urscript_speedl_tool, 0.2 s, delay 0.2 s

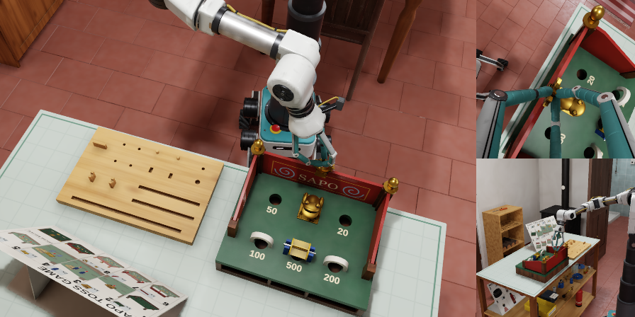R 231 1029 630, 38 92 -10, -28 1 -96, 3, tips 0 -12 199, 4 3 198, -6 3 198. Base. Camera 1241, 2 85 53, 100 -2 0

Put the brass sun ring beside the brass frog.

speedl(in_tool([0.000, 0.000, 0.000, 0.00, 0.00, 0.00]), a=5)
rq_move(243)
set_thumb([0.000, -0.014, 0.003])
set_index([0.014, 0.006, 0.002])
set_middle([-0.007, 0.003, -0.002])
set_base([0.000, 0.000, 0.00])
